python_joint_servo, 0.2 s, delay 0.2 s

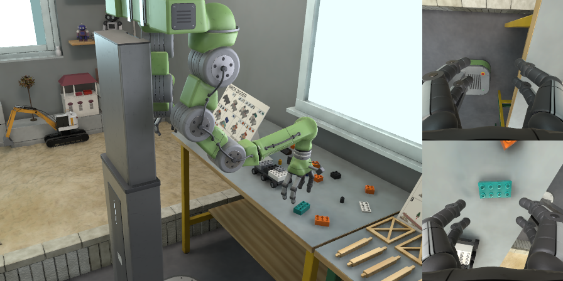R joints 3 -22 52 73 135 128 -65, 438 -212 60, 0 1 -100, -96 -28 -1, 87, tips 18 -52 146, 18 51 146, -18 51 147, -18 -50 147. L joints 64 -28 67 62 136 126 -108, 238 522 79, 0 0 -100, 100 2 0, 72, tips 18 44 147, 18 -44 146, -18 -43 147, -18 43 147. Torso joints 780. Base. Camera -450 -1112 798, 46 79 -40, 87 -49 2
right.servo_j([0.051, -0.388, 0.905, 1.271, 2.357, 2.234, -1.132])
right.gripper.move(0.087)
right.move_thumb(0.018, -0.052, 0.146)
right.move_index(0.018, 0.051, 0.146)
right.move_middle(-0.018, 0.051, 0.147)
right.move_ring(-0.018, -0.050, 0.147)
left.servo_j([1.121, -0.491, 1.170, 1.079, 2.372, 2.191, -1.876])
left.gripper.move(0.072)
left.move_thumb(0.018, 0.044, 0.147)
left.move_index(0.018, -0.044, 0.146)
left.move_middle(-0.018, -0.043, 0.147)
left.move_ring(-0.018, 0.043, 0.147)
torso.move(0.780)
base.move(0.000, 0.000, 0.000)

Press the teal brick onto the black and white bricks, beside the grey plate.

right.servo_j([0.078, -0.375, 0.860, 1.260, 2.389, 2.166, -1.137])
right.move_index(0.018, 0.052, 0.147)
right.move_ring(-0.018, -0.051, 0.147)
left.servo_j([1.120, -0.492, 1.170, 1.079, 2.372, 2.190, -1.876])
left.move_middle(-0.018, -0.044, 0.147)
left.move_ring(-0.018, 0.044, 0.147)
